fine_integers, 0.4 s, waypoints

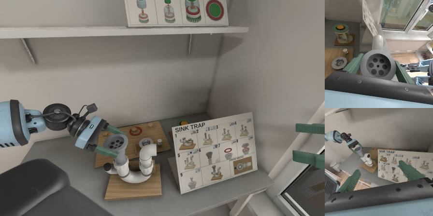R 442 -139 422, 23 89 -40, 96 -27 -4, 110. L 345 336 269, 36 -74 -56, -90 -43 -1, 85. Base. Camera 116 40 645, 75 38 -55, 45 -89 0
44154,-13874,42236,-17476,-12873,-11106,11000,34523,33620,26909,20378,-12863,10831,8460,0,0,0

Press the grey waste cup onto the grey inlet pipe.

44231,-13812,42196,-17484,-12870,-11093,11000,34482,33740,27395,20209,-12630,10865,7473,-6,6,-2
